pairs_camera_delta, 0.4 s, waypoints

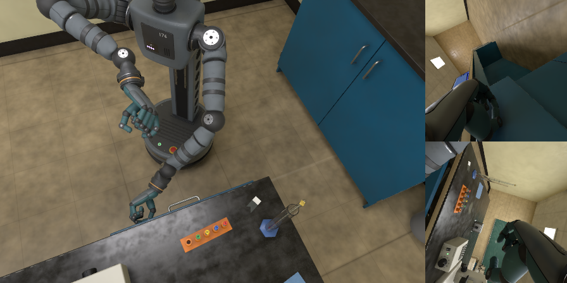R -213 -13 774, -33 94 -8, 93 32 -16, 17, tips 17 24 106, 17 70 107, 6 43 74, -10 40 66, -21 39 60. L -256 305 1027, 7 98 -18, 100 -7 1, 0, tips 17 -40 105, 19 -52 107, 7 -44 68, -10 -41 61, -22 -40 55. Camera 1127, 8 -46 -88

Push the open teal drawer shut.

R: position x=+0 y=+0 z=+0 rotation rx=+0.0 ry=+0.0 rz=-0.1 grip=-1 thumb thumb_x=+0 thumb_y=+0 thumb_z=+0 index index_x=+0 index_y=+0 index_z=+0 middle middle_x=+0 middle_y=+0 middle_z=+0 ring ring_x=+0 ring_y=+0 ring_z=+0 little little_x=+0 little_y=+0 little_z=+0 | L: position x=+13 y=+26 z=-13 rotation rx=-0.2 ry=+0.0 rz=+0.3 thumb thumb_x=+0 thumb_y=+0 thumb_z=+0 index index_x=+1 index_y=+2 index_z=-1 middle middle_x=+0 middle_y=+0 middle_z=+0 ring ring_x=+0 ring_y=+0 ring_z=+0 little little_x=+0 little_y=+0 little_z=+0
